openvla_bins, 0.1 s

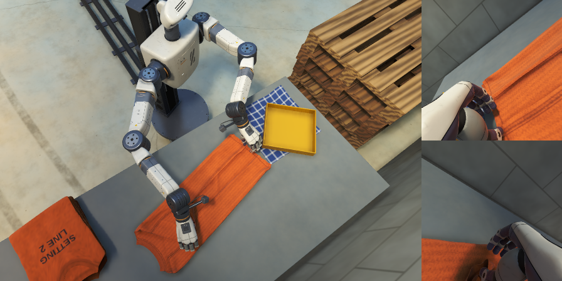R -76 416 1087, 4 57 82, 27 79 -56, 32, tips 15 23 124, 21 70 125, 4 70 125, -13 71 121, -28 73 109. L 186 32 1270, 8 50 86, -67 -61 42, 32, tips 15 -23 124, 21 -71 125, 4 -70 125, -13 -71 121, -28 -73 109. Base. Camera 2006, 2 -40 -91

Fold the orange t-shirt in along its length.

130 126 123 128 128 128 85 128 128 128 128 128 128 128 128 128 128 128 128 128 128 128 130 127 123 128 128 128 85 128 128 128 128 128 128 128 128 128 128 128 128 128 128 128 128 128 128
